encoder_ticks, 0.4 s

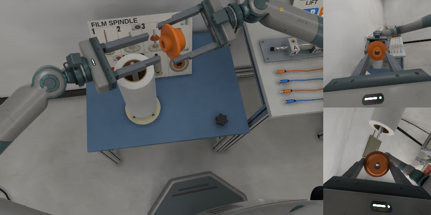R joints 76 34 -73 99 -29 43 -85, 568 75 504, -21 98 -8, -94 -22 -26, 93. L joints 77 68 -72 123 139 -27 -57, 551 134 518, 27 -95 -17, -96 -25 -11, 60. Torso joints 659. Camera 180 165 1096, 33 -5 -94, -19 -98 -1
2908,2439,1218,3173,1722,2532,1084,93,2922,2827,1230,3448,3631,1744,1401,60,659

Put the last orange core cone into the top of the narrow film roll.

2906,2439,1218,3174,1721,2532,1082,87,2947,2779,1185,3449,3565,1792,1456,60,661
